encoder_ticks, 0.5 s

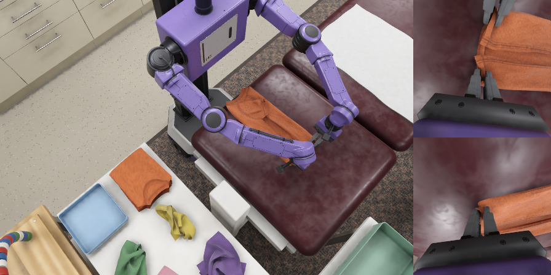R joints 71 3 118 35 -76 -105 -28, 639 -56 785, -8 21 -98, -100 1 8, 13. L joints 77 11 95 39 73 93 -93, 641 71 786, -9 -34 -94, -100 1 9, 13. Torso joints 677. Base. Camera 721 -583 2024, -31 25 -92, 69 72 -4
2855,2081,3386,2452,1180,848,1731,13,2928,2170,3133,2488,2875,3105,989,13,677,0,0,2048

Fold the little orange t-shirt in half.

2832,2089,3422,2481,1156,826,1751,6,2921,2192,3134,2530,2871,3095,1013,7,678,0,0,2048
